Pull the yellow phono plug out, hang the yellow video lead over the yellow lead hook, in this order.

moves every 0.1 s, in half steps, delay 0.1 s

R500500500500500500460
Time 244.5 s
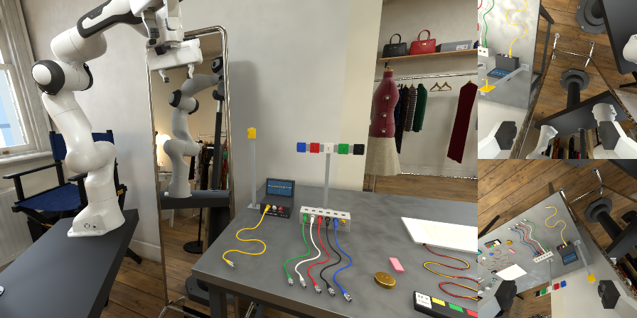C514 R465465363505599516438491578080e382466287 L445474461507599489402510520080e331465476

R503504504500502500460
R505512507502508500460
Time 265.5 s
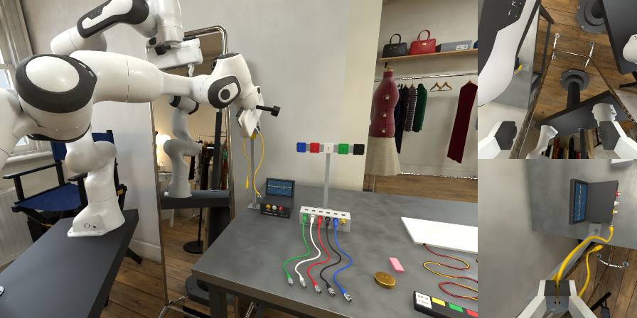C514 R517524459532585541466551421002e410495362 L445474461507599489402510520080e331465476

hold
hold
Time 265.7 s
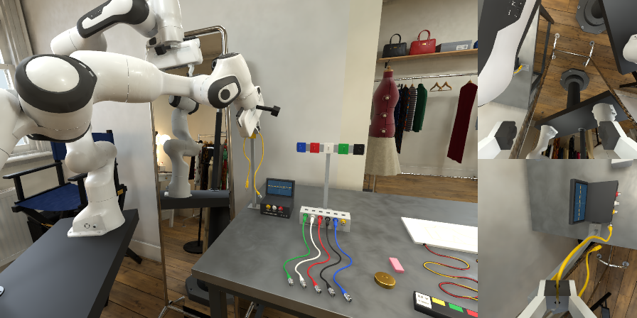C514 R517524459532585541466551421002e410495362 L445474461507599489402510520080e331465476

hold
hold
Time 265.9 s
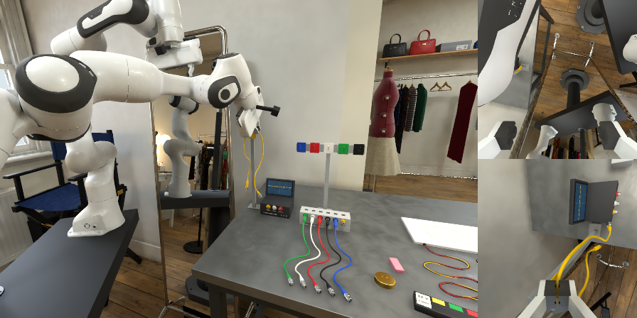C514 R517524459532585541466551421002e410495362 L445474461507599489402510520080e331465476

R500500500500500500538
hold
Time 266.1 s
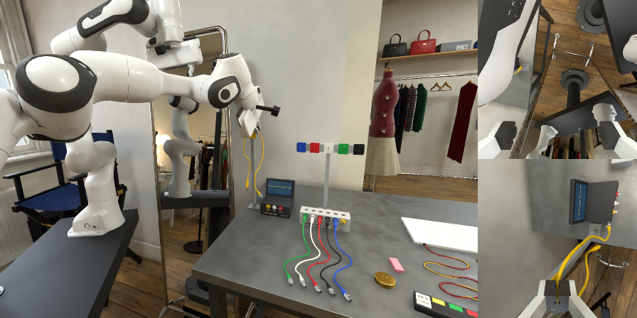C514 R517524459532585541466551421002e410495362 L445474461507599489402510520080e331465476

hold
hold
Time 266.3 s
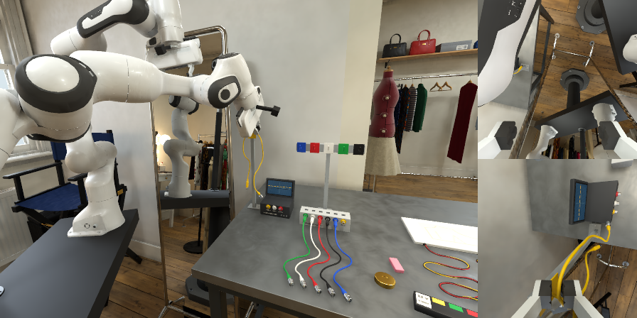C514 R517524459532585541466551421022e410495362 L445474461507599489402510520080e331465476

hold
hold
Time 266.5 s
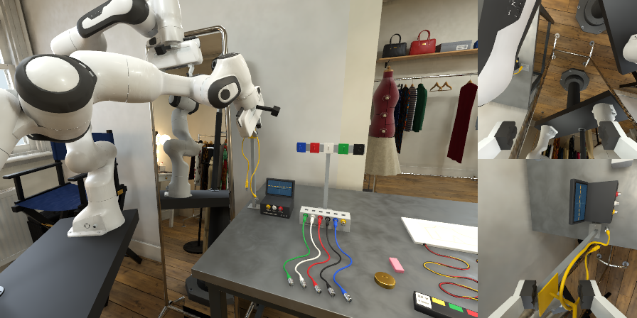C514 R517524459532585541466551421040e410495362 L445474461507599489402510520080e331465476

hold
R502496498
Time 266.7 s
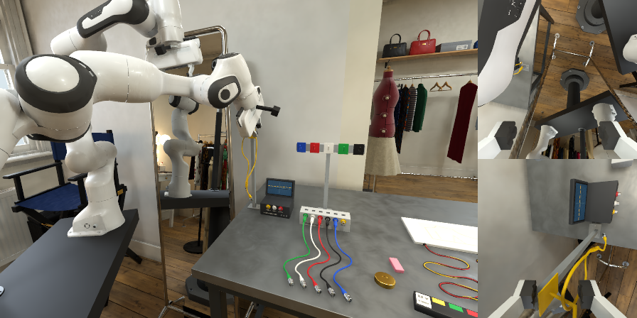C514 R517524459532585541466551421040e410495362 L445474461507599489402510520080e331465476

R501490496
R500480490
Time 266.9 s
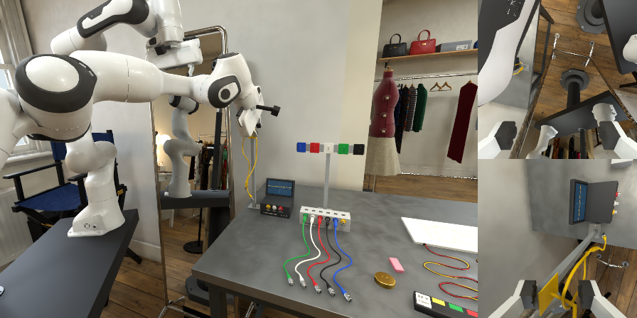C514 R517524459532585541466551421040e410495362 L445474461507599488402510520080e331465476

R499472482
R496468466
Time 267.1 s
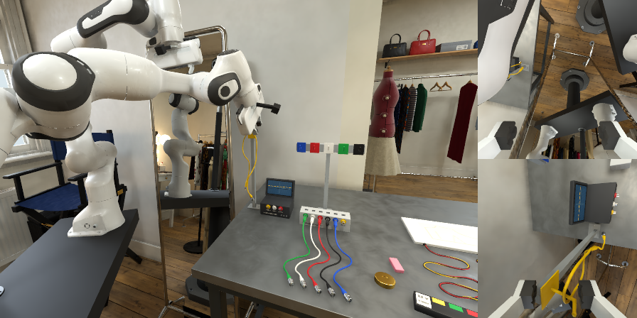C514 R517521458532585541466551421040e410494361 L445474461507599488402510520080e331465476

R491470451
R482474432
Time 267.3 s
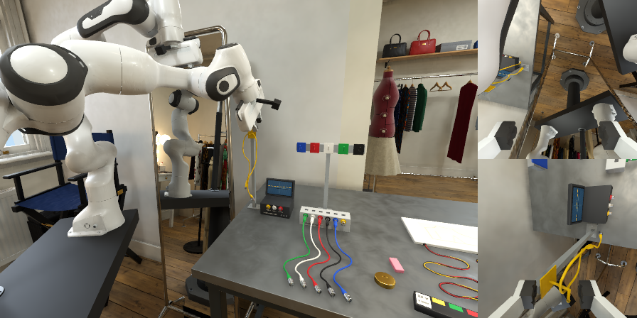C514 R517518453532585541466551421040e408491359 L445474461507599488402510520080e331465476

R478480421e456442445
R478486421e462448444
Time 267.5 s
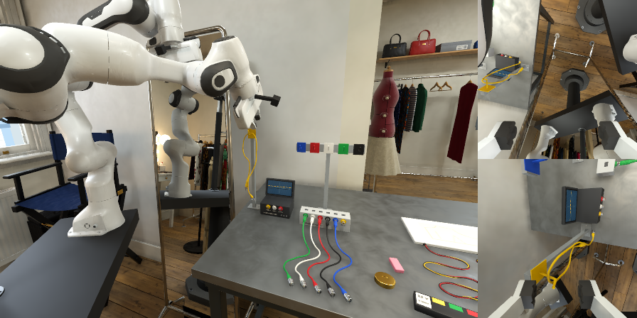C514 R514515445532585542467552421040e405485354 L445474461507599488402509520080e331465476

R480492432
R485494450
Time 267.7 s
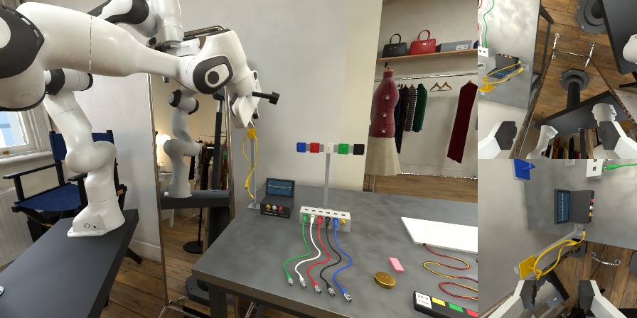C514 R512514437532585542467552421040e400479347 L445474461507599488402510520080e331465476

R493496469
R496498487
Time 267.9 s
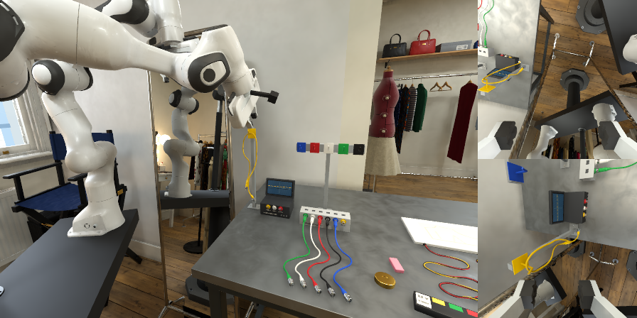C514 R511513432532585542466552421040e398475342 L445474460507599488402510520080e331465476

R497500496
hold
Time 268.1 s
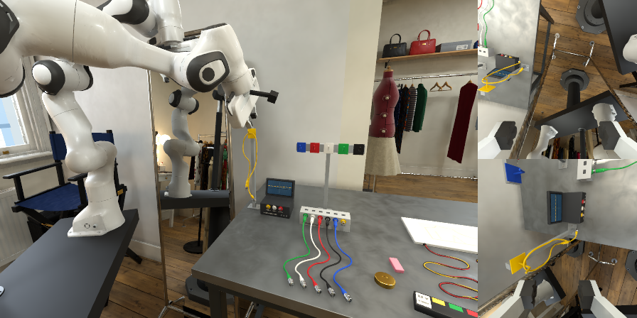C514 R510513431532585542466551421040e398474340 L445474461507599488402510520080e331465476

hold
hold
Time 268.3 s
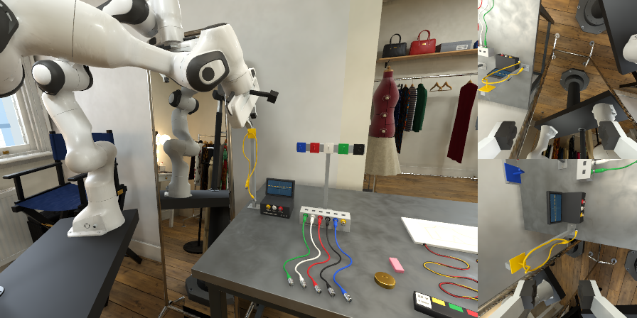C514 R510513431532585541466551421040e398474340 L445474461507599488402510520080e331465476

hold
hold
